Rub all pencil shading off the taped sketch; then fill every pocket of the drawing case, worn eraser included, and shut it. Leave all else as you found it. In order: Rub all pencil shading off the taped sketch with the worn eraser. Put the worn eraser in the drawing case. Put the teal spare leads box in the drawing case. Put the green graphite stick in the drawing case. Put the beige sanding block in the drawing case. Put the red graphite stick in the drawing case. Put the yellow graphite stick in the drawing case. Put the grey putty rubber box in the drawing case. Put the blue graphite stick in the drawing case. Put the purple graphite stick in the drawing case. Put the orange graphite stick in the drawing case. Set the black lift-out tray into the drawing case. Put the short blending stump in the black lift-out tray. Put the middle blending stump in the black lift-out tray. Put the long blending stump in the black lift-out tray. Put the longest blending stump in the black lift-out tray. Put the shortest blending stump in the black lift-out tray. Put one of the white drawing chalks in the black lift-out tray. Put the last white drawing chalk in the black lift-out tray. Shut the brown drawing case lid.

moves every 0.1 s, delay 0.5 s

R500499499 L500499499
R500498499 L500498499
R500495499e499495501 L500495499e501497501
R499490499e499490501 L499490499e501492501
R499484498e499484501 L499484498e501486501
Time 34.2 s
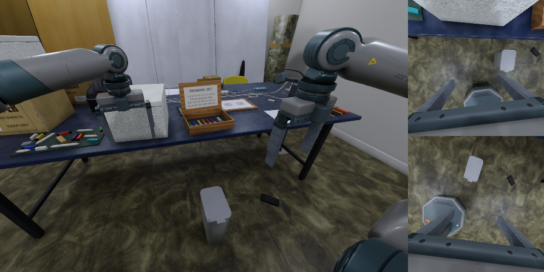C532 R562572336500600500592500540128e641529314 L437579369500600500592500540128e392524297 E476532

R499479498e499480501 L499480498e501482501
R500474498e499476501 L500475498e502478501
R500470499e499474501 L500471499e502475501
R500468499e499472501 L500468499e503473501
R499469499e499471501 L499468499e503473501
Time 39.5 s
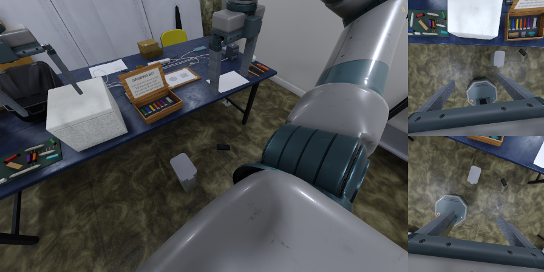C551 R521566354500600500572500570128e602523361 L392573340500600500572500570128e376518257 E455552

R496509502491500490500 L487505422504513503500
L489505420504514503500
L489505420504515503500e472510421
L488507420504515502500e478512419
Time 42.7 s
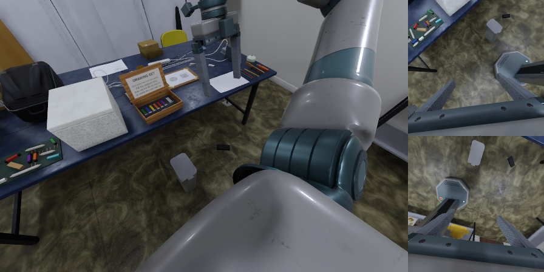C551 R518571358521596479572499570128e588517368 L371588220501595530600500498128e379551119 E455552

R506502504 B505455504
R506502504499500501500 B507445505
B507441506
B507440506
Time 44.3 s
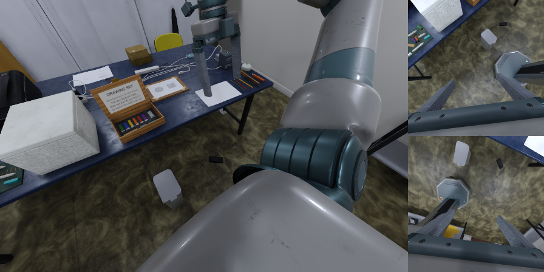C551 R518571357520596479572500570128e588517368 L371588219501595530600500498128e379551118 E455552

B506445542
B507441546
B508436548
B509433551
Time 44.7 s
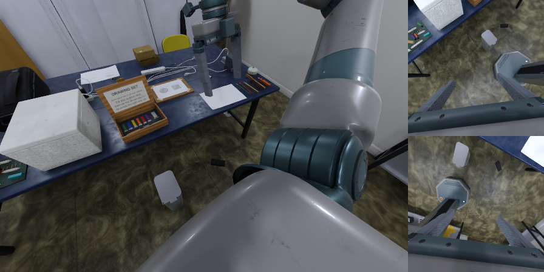C551 R519571358521596479572500570128e590518369 L372589220501595530600500498128e380551120 E455552

B509431552
B509430553
B509430552
B509432551
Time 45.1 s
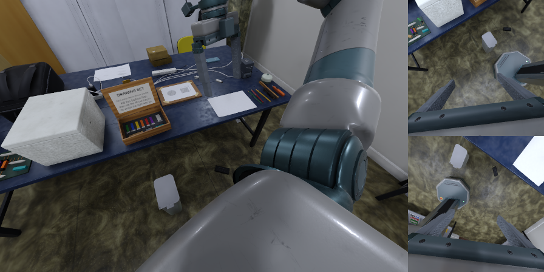C551 R518570358521596479572500570128e588517369 L371588220501595530600500498128e379551120 E455552

B508436549
B507439546
B507444543
B506449539
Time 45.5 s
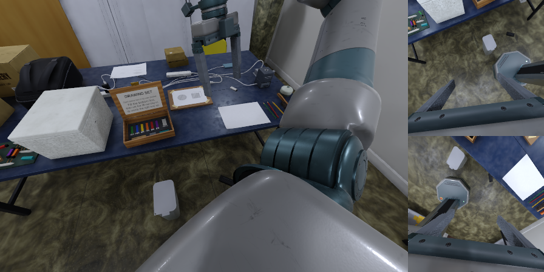C551 R518571358521596479572500570128e588517368 L371588220501595530600500498128e379551119 E455552

B505456534
B504463528
B503471522
B502479516
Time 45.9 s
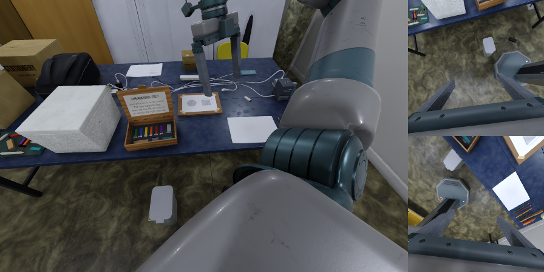C551 R518571358520596479572500570128e588517368 L371588220501595530600500498128e379551119 E455552

B501488509
hold
hold
R507509508501510501460
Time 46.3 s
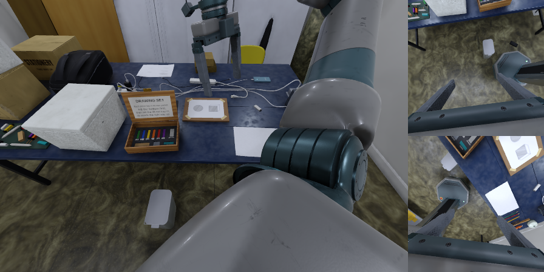C551 R518571358520596479572500570128e588517368 L371588219500595530600500498128e379551119 E455552

R516522521502522501460
R526536537502535502460
R530545548503543502460
R531549554504548502460
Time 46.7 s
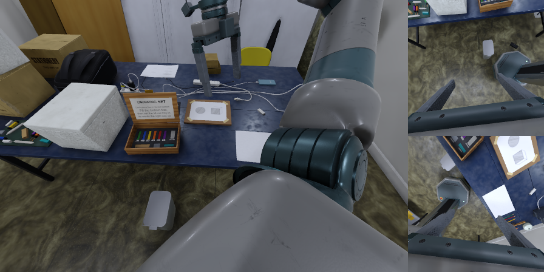C551 R518571357520596479572500570128e588517368 L371588219501595530600500498128e379551118 E455552

R530550555505550501476
R530549554506550500500
R532548553506551499500
R534547552505551498500
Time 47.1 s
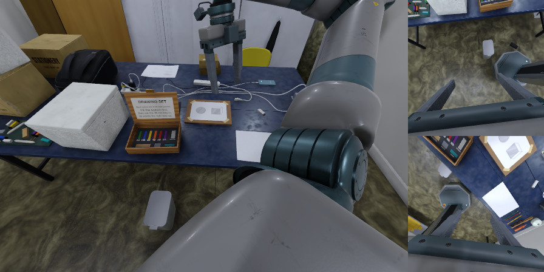C551 R523577364515596477585500552088e596526368 L371589220501595530600500498128e380551120 E455552

R535547552505551498500
R536547551505550497500
R538547550505550496500
R540546549504551496500
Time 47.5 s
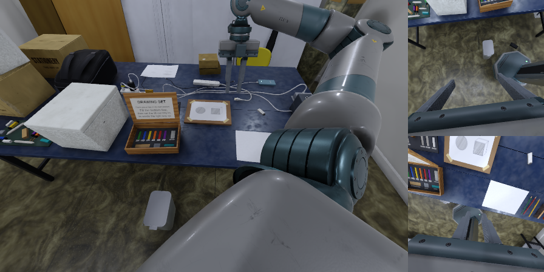C551 R533595383498597477600501495034e609545362 L371588220501595530600500498128e379551119 E455552

R542546547504551496500
R544546546503551495500
R546546545502551495500
R549546543502551495500
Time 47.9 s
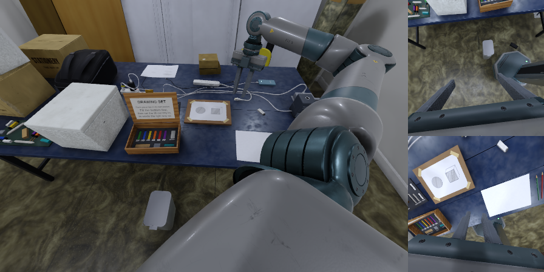C551 R545612401489598486578500437034e616556355 L371588220501595530600500498128e379551119 E455552

R551546541501551495500
R554547538500550495500
R556546535499550495500
R556543530499548495500
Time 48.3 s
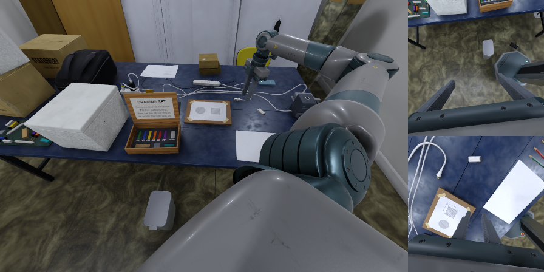C551 R560629418488599496526499403034e618559353 L371588220501595530600500498128e379551119 E455552

R554539525500544496500
R544529518500536497500
R532520511500528498500
R517510506500517498500
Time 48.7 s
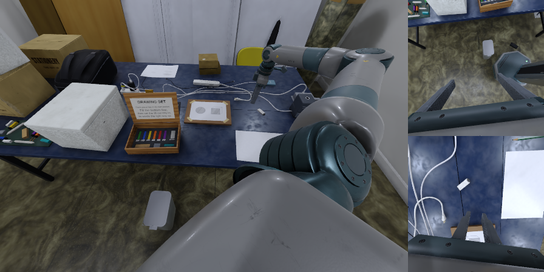C551 R578646433493600501465498407034e614556357 L371588220501595530600500498128e379551119 E455552

R507504502
hold
R500498499501500500500
hold
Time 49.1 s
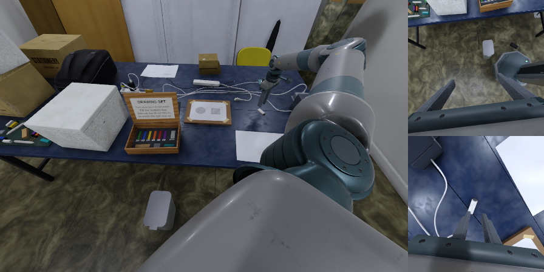C551 R597661441499600500421499439034e604555365 L371588220501595530600500498128e379551119 E455552

hold
hold
hold
hold
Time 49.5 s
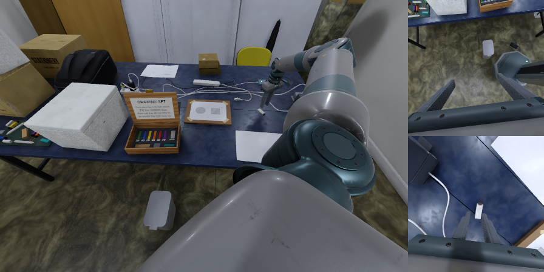C551 R602664443500600500413500451034e600556368 L371588219501595530600500498128e379551119 E455552

R498499500
hold
hold
hold
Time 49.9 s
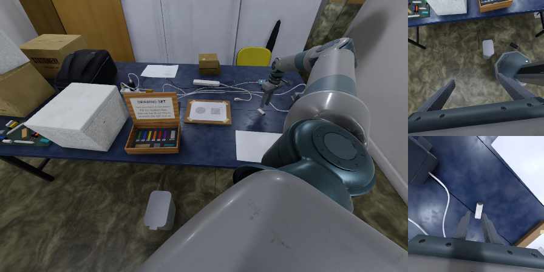C551 R602664443500600500413500451034e601556368 L371588220501595530600500498128e379551119 E455552

hold
hold
hold
R499508494
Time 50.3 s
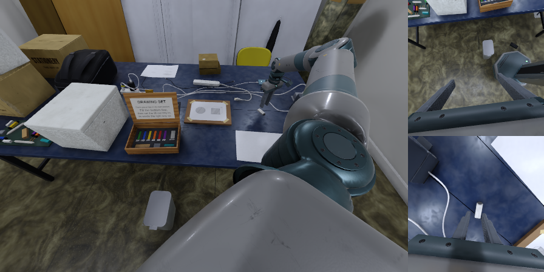C551 R601664443500600500413500451034e600556368 L371588220501595530600500498128e379551119 E455552

R498518491499501500500
R498522490e496510501
R498520494e496514501
R499517496
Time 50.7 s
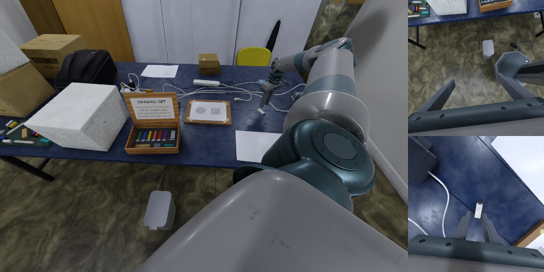C551 R601664443500600500413500451034e600556368 L371588220501595530600500498128e379551119 E455552

R501515497
R500510498
R500505499501500500480
hold
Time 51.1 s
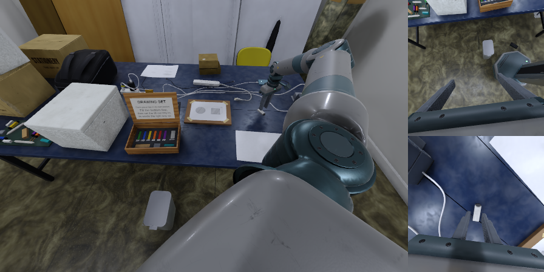C551 R600669441500600500412500452034e599557368 L371588220501595530600500498128e379551119 E455552

hold
hold
R500497499
R500490499e506499497
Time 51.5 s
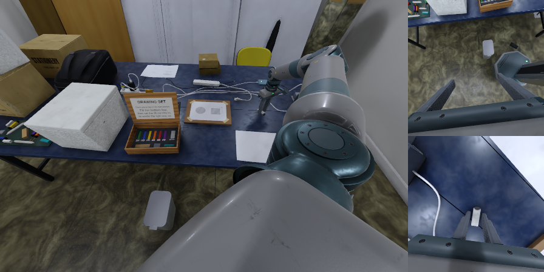C551 R600675440500600499412500452034e598561369 L371588220501595530600500498128e379551119 E455552

R499481499500498500500e511496494
R492474499500487500500e513493493
R483471498500475500500
R471471498500464500500
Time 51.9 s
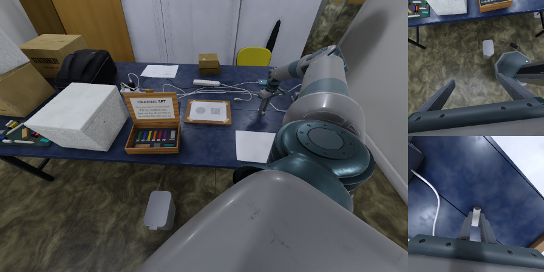C551 R600675440500600500412500452020e598561369 L371588220501595530600500498128e379551119 E455552

R463472498500458500500
R458474498500455501500
R457477498500454501500
R456480497499454500500
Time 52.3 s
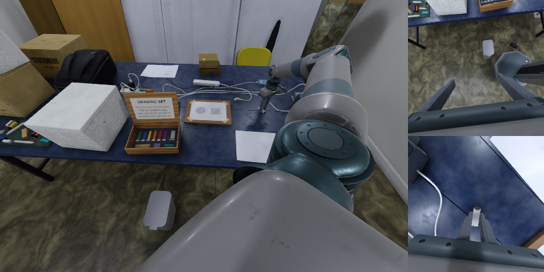C551 R599670440500600500415500448020e601560367 L371588220501595530600500498128e379551119 E455552

R456482497500454500500
R455484498500454500500
R456486497500454500500
R455488498500454500500e484495511
